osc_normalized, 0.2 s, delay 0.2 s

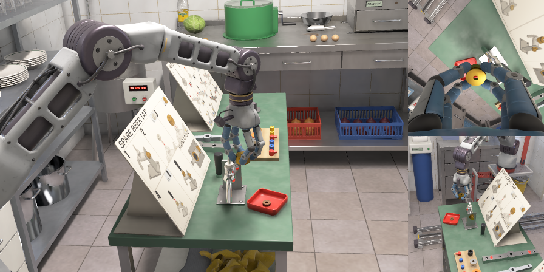R 734 -504 167, -1 1 -100, 63 78 0, 16, tips 19 -16 146, 18 16 146, -18 16 145, -18 -17 146. Camera -429 -574 754, 90 13 -41, 11 -99 -7

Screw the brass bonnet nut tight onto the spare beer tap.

[0.093, 0.074, 0.012, 0.006, -0.010, 0.595, 0.98, 0.000, 0.000, 0.000, 0.000, 0.000, 0.000, 0.000, 0.000, 0.000, 0.000, 0.000, 0.000]
